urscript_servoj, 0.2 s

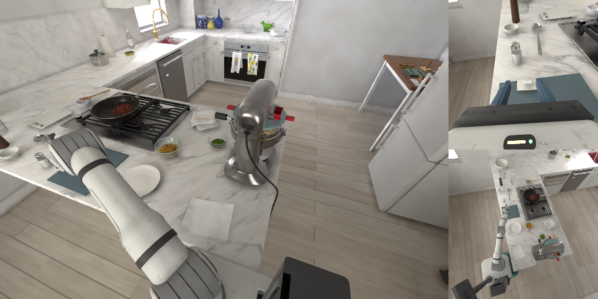R joints 21 63 63 94 14 76, 890 -269 92, 82 -7 -57, -8 -100 1, 53. Torso joints 608. Base. Head -70 42. Camera -48 72 731, 25 -70 -67, -94 -34 0
servoj([0.3737, 1.1078, 1.1007, 1.6329, 0.2396, 1.3270])
rq_move(132)
set_torso([0.608])
set_base([0.000, 0.000, 0.0000])
set_head([-1.2234, 0.7343])

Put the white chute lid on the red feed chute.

servoj([0.3742, 1.2090, 0.9572, 1.4651, 0.2267, 1.5096])
rq_move(140)
set_base([0.000, 0.000, 0.0001])
set_head([-1.2205, 0.7339])
